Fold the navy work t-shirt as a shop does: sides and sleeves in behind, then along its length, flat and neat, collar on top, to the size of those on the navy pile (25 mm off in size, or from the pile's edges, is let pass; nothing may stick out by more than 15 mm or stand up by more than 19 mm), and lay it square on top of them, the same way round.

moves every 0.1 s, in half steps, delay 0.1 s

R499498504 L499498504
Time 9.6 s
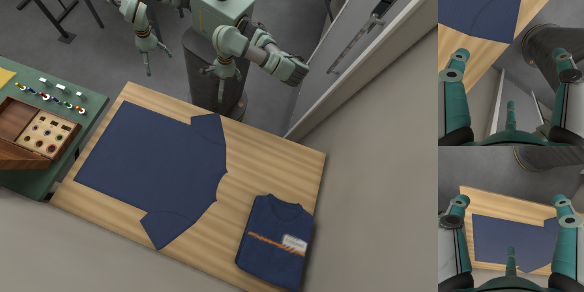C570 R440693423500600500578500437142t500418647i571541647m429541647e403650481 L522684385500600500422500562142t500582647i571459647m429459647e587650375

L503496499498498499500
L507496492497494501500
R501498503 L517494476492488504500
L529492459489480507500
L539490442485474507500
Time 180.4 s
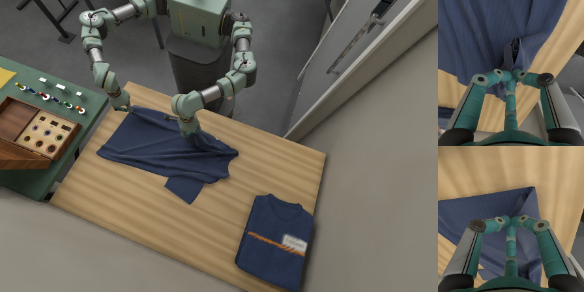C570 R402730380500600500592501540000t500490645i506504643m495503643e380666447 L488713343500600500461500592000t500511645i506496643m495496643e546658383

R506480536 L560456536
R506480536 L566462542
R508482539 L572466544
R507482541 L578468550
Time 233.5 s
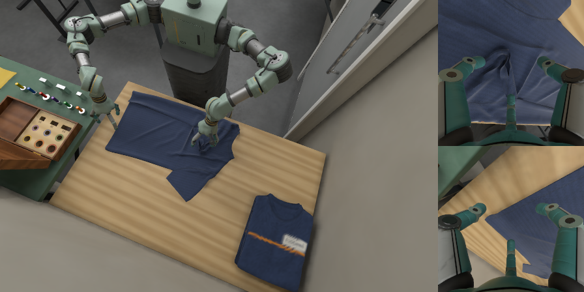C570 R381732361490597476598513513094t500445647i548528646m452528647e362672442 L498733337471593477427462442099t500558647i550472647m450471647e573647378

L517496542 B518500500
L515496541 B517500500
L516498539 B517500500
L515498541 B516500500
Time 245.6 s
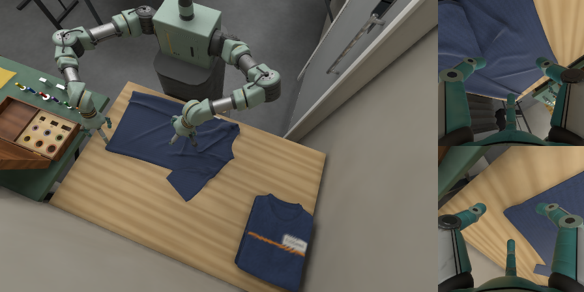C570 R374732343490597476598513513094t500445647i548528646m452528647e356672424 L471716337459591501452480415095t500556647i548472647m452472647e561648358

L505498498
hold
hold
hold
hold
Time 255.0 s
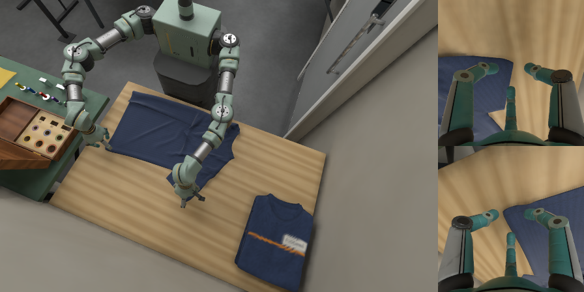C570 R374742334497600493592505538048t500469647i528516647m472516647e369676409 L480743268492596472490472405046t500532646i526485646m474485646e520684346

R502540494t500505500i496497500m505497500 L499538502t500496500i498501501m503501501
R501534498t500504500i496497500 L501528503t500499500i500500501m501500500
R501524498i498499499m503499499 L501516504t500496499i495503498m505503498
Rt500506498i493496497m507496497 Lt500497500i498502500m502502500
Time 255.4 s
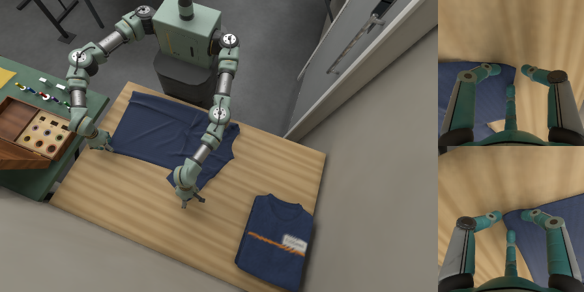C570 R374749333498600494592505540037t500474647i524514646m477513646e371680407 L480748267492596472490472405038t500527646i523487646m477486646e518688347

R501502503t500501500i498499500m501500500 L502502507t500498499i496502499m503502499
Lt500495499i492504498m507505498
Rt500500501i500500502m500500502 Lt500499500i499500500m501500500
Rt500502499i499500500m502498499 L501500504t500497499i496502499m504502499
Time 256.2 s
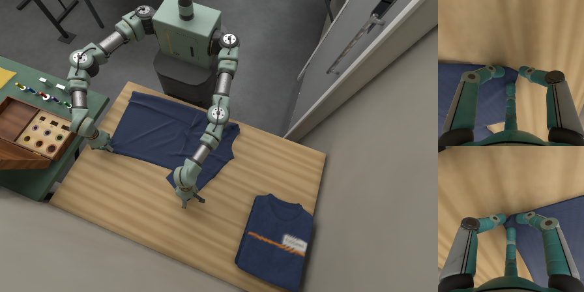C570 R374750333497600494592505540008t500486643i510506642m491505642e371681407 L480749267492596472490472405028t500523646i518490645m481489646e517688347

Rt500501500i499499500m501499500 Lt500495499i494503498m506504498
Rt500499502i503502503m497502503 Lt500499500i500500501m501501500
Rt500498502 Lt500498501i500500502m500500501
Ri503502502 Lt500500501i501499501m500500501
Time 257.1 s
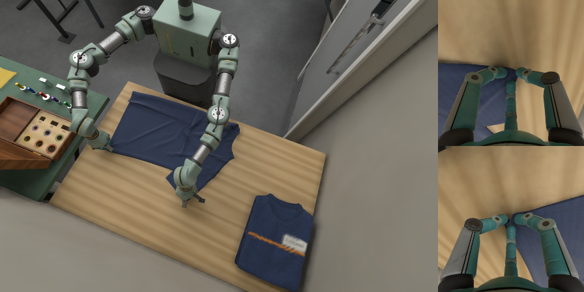C570 R374749333497600493592505540012t500485645i512507644m488507645e371681407 L480749267492596472490472405019t500518646i515492645m485492646e517688347

Rt500508497 Lt500499500i501500501m501500500
Ri495497497m506497497 Lt500496498i496502498m505502498
Rt500503500i497498499m503498499 Lt500501501i501499501m498499501
Rt500503499i495497499m505497498 Lt500497499i496502499m503502499
Rt500505498i494497498m506496497 L502498507t500503502i504498502m497498502
Ri493496497m507496496 Lt500499500i498501500m502501500
Rt500506497m507496496 Lt500500501i501499502m499500502
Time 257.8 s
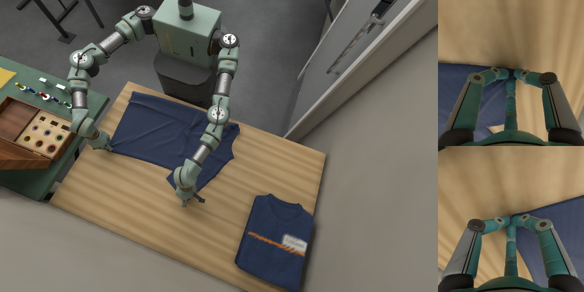C570 R374750332497600493592505540002t500490644i508505643m493504643e371681407 L480749267492596472490472405012t500515646i512494645m488493645e517688347

Ri493496496 Lt500498499i499500500m501501499
Lt500494498i494503497m506504497
Lt500500501i501499500m501500500
Lt500497499i496502499m504502499
Lt500495498i493504497m507504497
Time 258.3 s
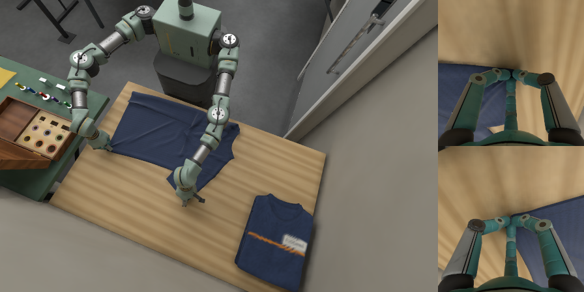C570 R374750332497600494592505540002t500490644i508504643m493504643e371681407 L480750267492596472490472405006t500512645i509495644m491495644e517689347

Lt500492495i490506495m510506494
Lt500493497m509505495
L502498507
hold
Li491503496
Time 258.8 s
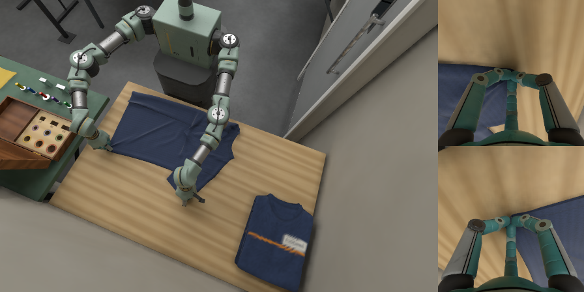C570 R374750332497600494592505540002t500490644i508505643m493504643e371681407 L480750267492596472490472405000t500506643i508498644m492498644e517689347

Lt500497499
Lm510503496
Lm510503495
Lt500496498i491503495
Li490503495m511504494
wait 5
L504496508
hold
hold
L502498507
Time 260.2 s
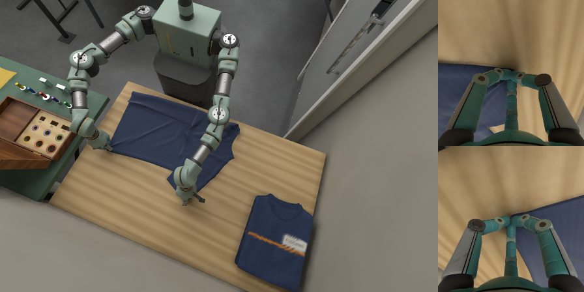C570 R374750332497600494592505540002t500490644i508505643m493504643e371681407 L480750267492596472490472405000t500506643i508498644m492498644e518689347

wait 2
R501496504 L502492507
R501492504 L502488507
R501484504 L503476510
R501476503 L503468510
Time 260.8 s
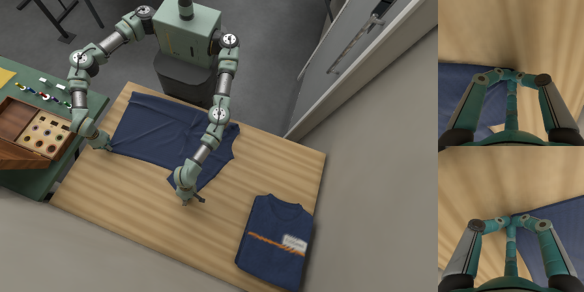C570 R374749333497600494592505540002t500490644i508505643m493504643e371680407 L480749267492596472490472405000t500507643i508498644m492498644e518688347

R501470503 L505458510
R501466503 L505452510
R501466504 L505452510
R501468504 L503456510
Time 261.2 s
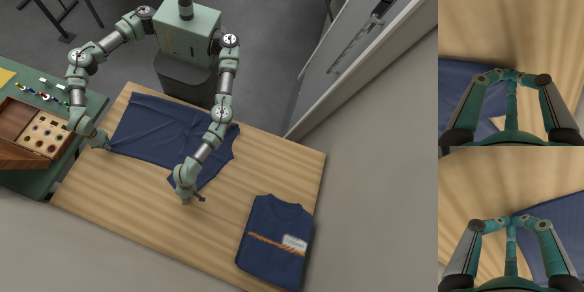C570 R374744333497600493592505540002t500490644i508505643m493504643e371677407 L480742268492596472490471405000t500507643i508497644m492498644e521684346

R499474504 L503466510t500503503i503496502m497496502
R499482502 L502474507t500501503
L502486507
Lt500497501
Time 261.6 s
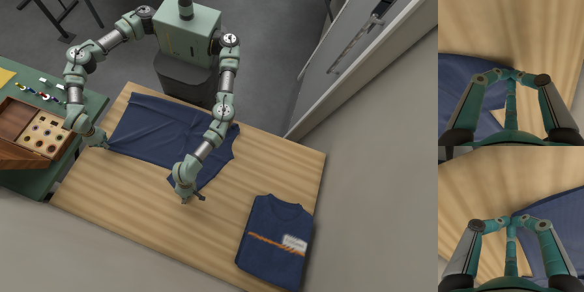C570 R374741333497600493592505540002t500490644i508505643m493504643e371675407 L480737269492596472490471405005t500508646i510494646m490494646e522681346

Lt500496501
Lt500495500
Lt500498499i497502499m503502499
Lt500494496i491505496m509505496
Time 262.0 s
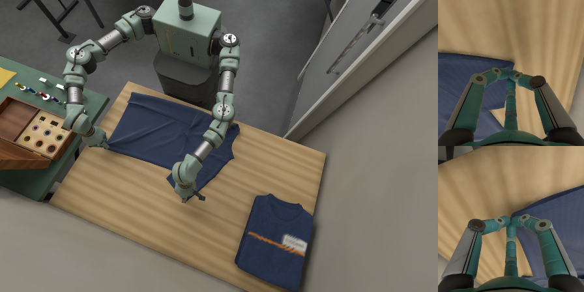C570 R374741333497600494592505540002t500490644i508505643m493504643e371675407 L480737269492596472490472405003t500504647i510494646m489494646e522681346

Lt500491494i487508493m514508492
Lt500490494i487508492m513508492
Lt500494496i491506495m509506495
L500498506t500503499i499502499m501502499
L498500506t500510500i505498501m495498501
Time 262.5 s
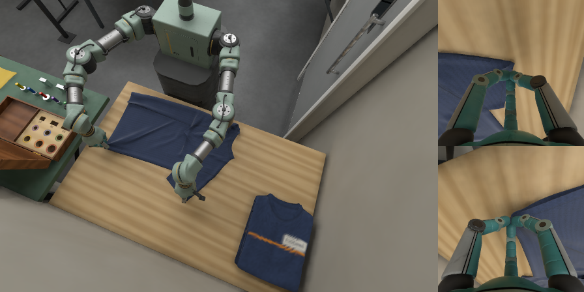C570 R374741332497600494592505540002t500490644i508505643m493504643e371675407 L480737269492596472490472405000t500506646i508496645m492496645e522681346

L495502507t500508501i504498502
L494506506t500514501i510494501m490494501
L494510506502500501500t500505501i505497501m495497501
L494512506t500511500i510494500m490494500
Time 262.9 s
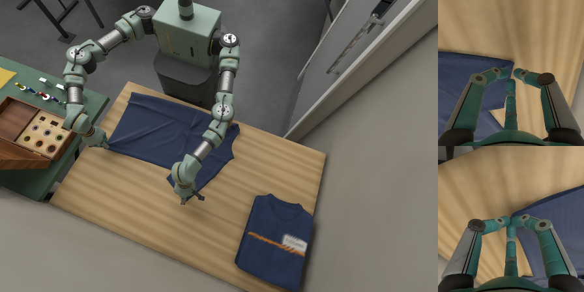C570 R374741333497600494592505540002t500490644i508505643m493504643e371675407 L479738269492596473490472405019t500518647i515492646m485492646e521682346

L495514507t500503500i504498500m497498500
L497516508t500511500i510494500m490494500
L500520506501500498500t500503500i503498500m497498500
L502522507t500508500i508495500m492496500
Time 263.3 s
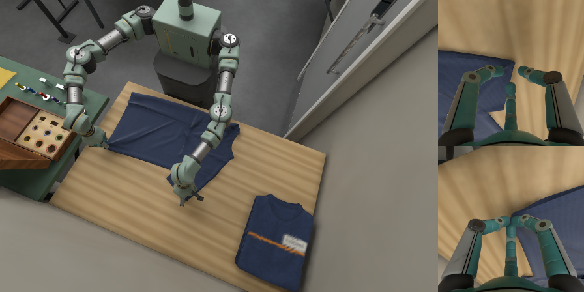C570 R374741333497600494592505540002t500490644i508505643m493504643e371675407 L478742269492596474490473404036t500526647i522487646m478487646e519684346

L502526507t500505500i505497500m495497500
L502528507500500500500
L502528507
L501520504
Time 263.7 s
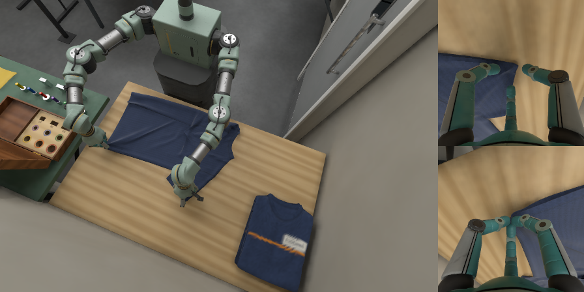C570 R374741333497600494592505540002t500490644i508505643m493504643e371675407 L478747269492596474490473404046t500531647i527484646m473484646e518687347

L501512504
L502506507
hold
Lt500497500i497501500m503502500
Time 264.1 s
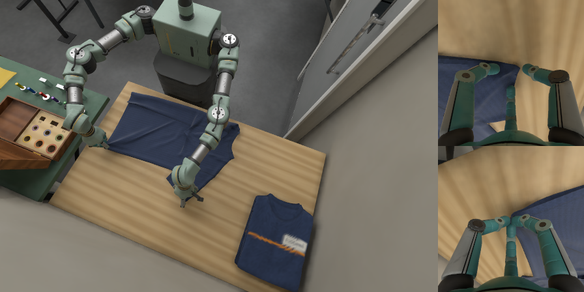C570 R374741333497600493592505540002t500490644i508505643m493504643e371675407 L478748269492596474490473404046t500531647i527485646m473484646e517688347

Lt500497499i497501499m504502499
Lt500497500i498500501m502501500
Lt500497499i497501500m503502499
Lt500493498i492504498m508504497
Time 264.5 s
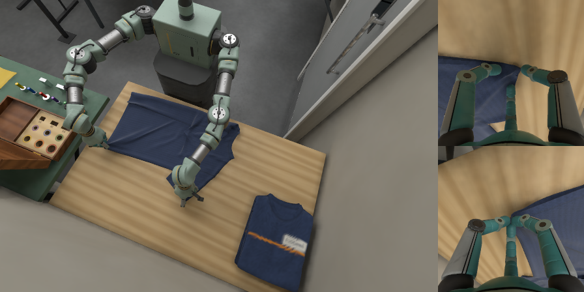C570 R374741333497600493592505540002t500490644i508505643m493504643e371675407 L479749269492596474490473404040t500528646i524487646m476486646e517688347

Lt500499500i499500500m502501500
Lt500496499i495502499m505503499
L501498504t500503502i502498502m497499502
Lt500498500i497502500m503502500
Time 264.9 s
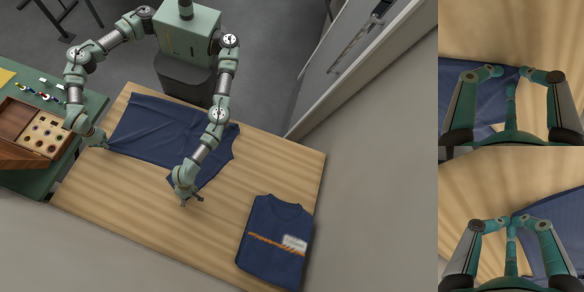C570 R374741333497600494592505540002t500490644i508505643m493504643e371675407 L478749269492596474490473404031t500524645i520488645m480489645e517688347

Lt500501501i502499501m498499501
Lt500497499i497502499m504502499
Lt500501500i502498501m498499501
Lt500498501i500500502m501500501
L502498507t500499500i499500500m501501500
Lt500498501i500500502m501500501
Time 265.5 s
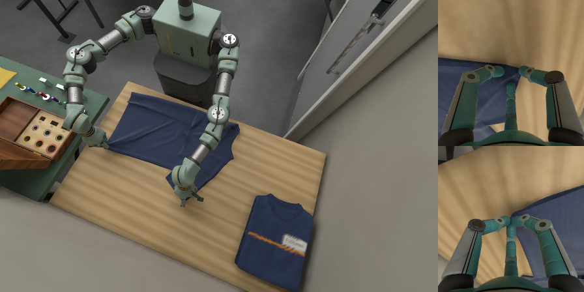C570 R374741333497600493592505540002t500490644i508505643m493504643e371675407 L478749269492596474490473404029t500523647i519489646m480489646e517688347

Lt500497499i497501499m504502499
Lt500493497i492504497m508505496
Lt500499500i500499501m499500500
Li501499501m499499501
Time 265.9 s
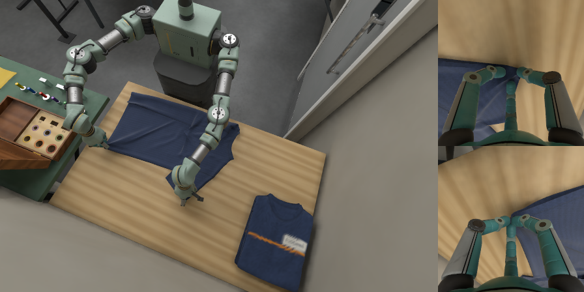C570 R374741332497600494592505540002t500490644i508505643m493504643e371675407 L478749269492596474490473404019t500518645i515491644m486492644e517688347

L502498507t500499500i498501500m502501500
Lt500492497i492505496m510505496
Lt500490496i489506495m513507494
L502498505t500501501i502499501m499499501
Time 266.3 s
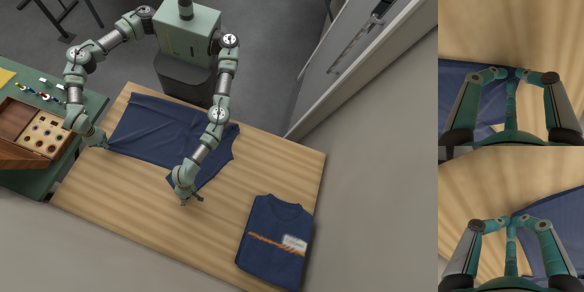C570 R374741333497600494592505540002t500490644i508505643m493504643e371675407 L478749269492596474490473404005t500512643i508495642m492495642e517688347

Lt500500501i500500501m500500501
Lt500497499i496502499m503502499
Lt500493497i491505496m508505496
Lt500493497m508505496
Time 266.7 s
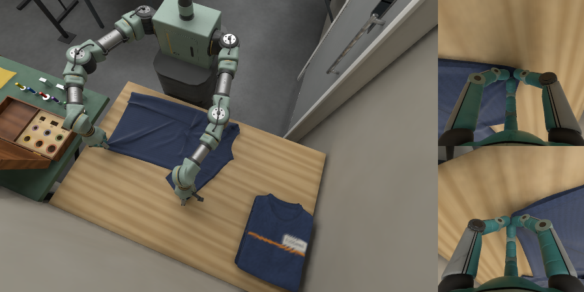C570 R374741333497600494592505540002t500490644i508505643m493504643e371675407 L478749269492596474490473404003t500511643i508496642m492496642e517688347

L502498507i494503497
hold
L502500507t500497500
Li494502498m506502498
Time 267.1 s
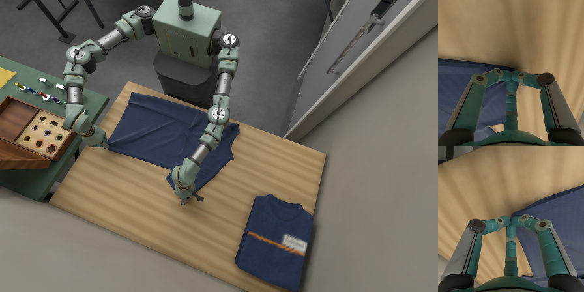C570 R374741333497600494592505540002t500490644i508505643m493504643e371675407 L478750269492596474490473404000t500509642i506497642m494497642e517688347

hold
Lt500496498i494503497m506503497
Li494504497m507504496
Lt500495498
hold
Li493504496
hold
Lm508504496
Li493504496
hold
Lt500495498
L502494507i492504496
L502490507t500494497
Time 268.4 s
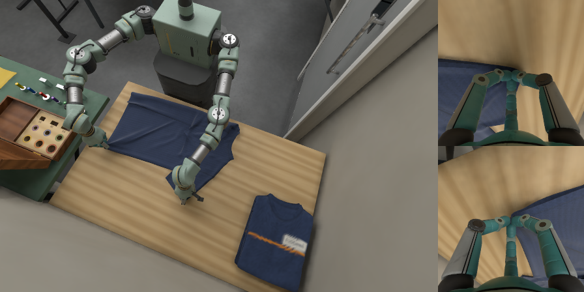C570 R374741333497600494592505540002t500490644i508505643m493504643e371675407 L478750269492596474490473404000t500508644i506497643m494498644e517688347

L504482508m509504495
L503476510
L505468510
L502464511t500494497
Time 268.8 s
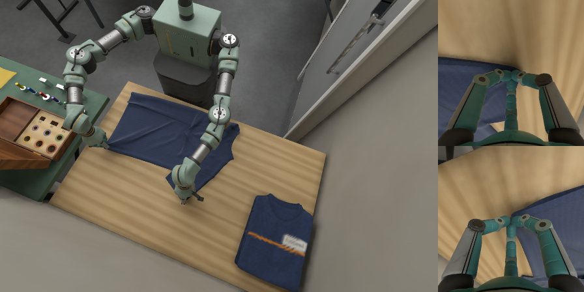C570 R374741332497600494592505540002t500490644i508505643m493504643e371675407 L478747269492596474490473404000t500508644i506497644m494497644e519687346

L505462510t500502502i502498503m498498503
L503462510t500500502i500499503m500499503
L503464510t500499502
L501468509t500497501i497502501m504501501
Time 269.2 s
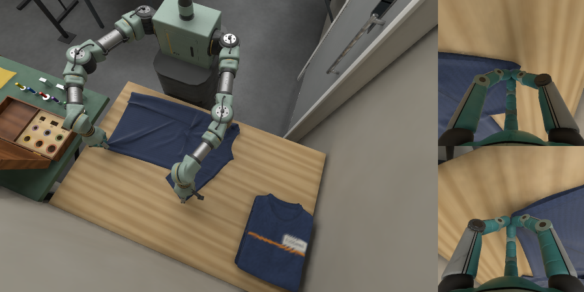C570 R374741333497600494592505540002t500490644i508505643m493504643e371675407 L479740270492596474490473404001t500509647i507496647m493496647e521683346

L504474508t500495500i495503500m505502500
L504482508t500497499i498501499m502501499
Lt500494497i492505495m508505495
Lt500489494i486508491m514508491
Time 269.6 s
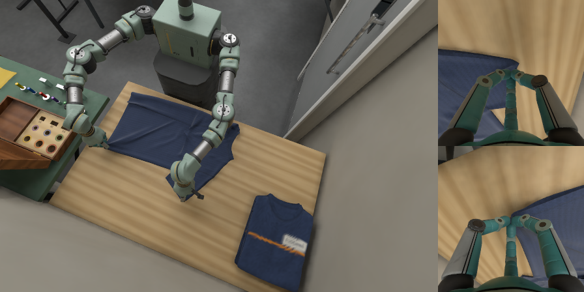C570 R374741333497600494592505540002t500490644i508505643m493504643e371675407 L479738270492596474490473404000t500508647i506496648m493496648e522681346

Lt500487493i483510489m517510489
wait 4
L501496503
hold
hold
hold
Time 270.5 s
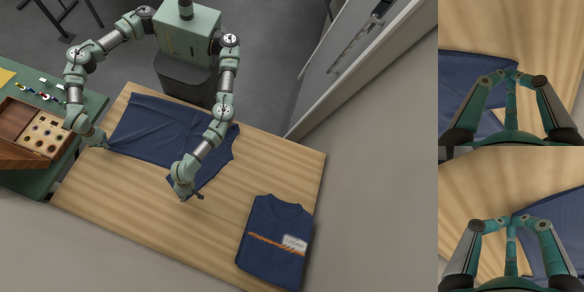C570 R374741332497600494592505540002t500490644i508505643m493504643e371675407 L479738270492596474490473404000t500507647i505497647m494497647e521681346

hold
L501498504t500489494i486508491m515508491
L499498504t500495497i493504495m508504495
L495500502t500505499i504498498m497498498
L493502502t500503500i503498500m497498500
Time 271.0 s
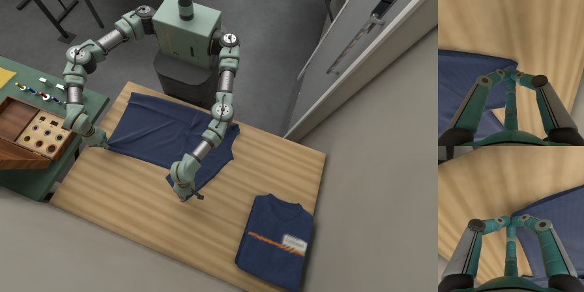C570 R374741333497600494592505540002t500490644i508505643m493504643e371675407 L478738270492596474490473404001t500509646i507496646m493496646e520681346

L489506500t500511500i510494500m490494500
L491510501t500504501i504497501m496497501
L491514501t500511500i510494500m490494500
L492516504t500502500i503498500m497498500
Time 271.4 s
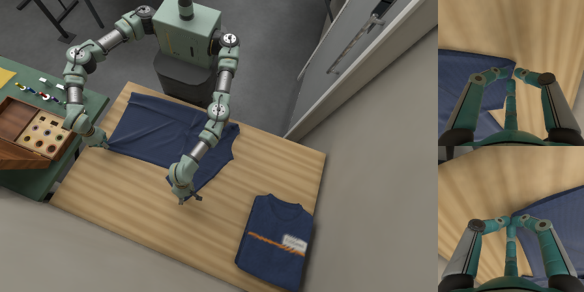C570 R374741333497600494592505540002t500490644i508505643m493504643e371675407 L477740269492596474490473404015t500516647i513492647m487492647e516682347

L497518503t500510500i509495500m491495500
L499518504t500503500i503499500m497498500
L500522506t500510500i509495500m491495500
L502524507t500509500i508495500m492495500
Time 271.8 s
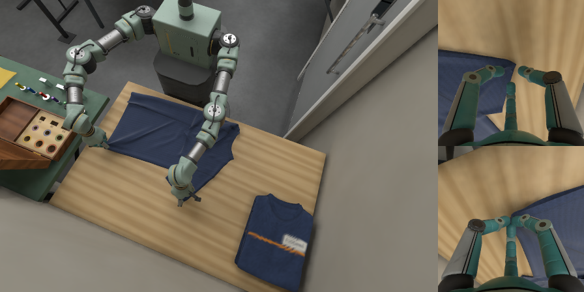C570 R374741333497600494592505540002t500490644i508505643m493504643e371675407 L476744268492596474490473404034t500526647i521488647m479488647e513684347

L504528508i507496500
L504526508t500502500i502499500m498499500
L502520507t500501500i501499500m499499500
L501512509
